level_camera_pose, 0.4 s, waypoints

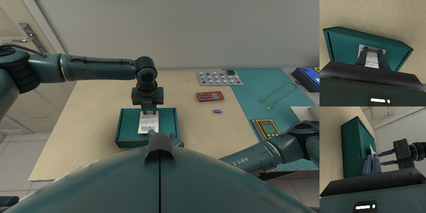R -28 445 220, -68 17 71, -2 -98 22, 5. L -42 452 327, 0 100 1, 100 0 2, 29. Base. Head 0 52. Camera 538, 0 79 62, 100 0 0
R493611305432517571498402522005 L489613332500600501600500502029 B500500500 E500500

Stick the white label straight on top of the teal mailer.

R493611305432519571498403525012 L489615331500600500600500502030
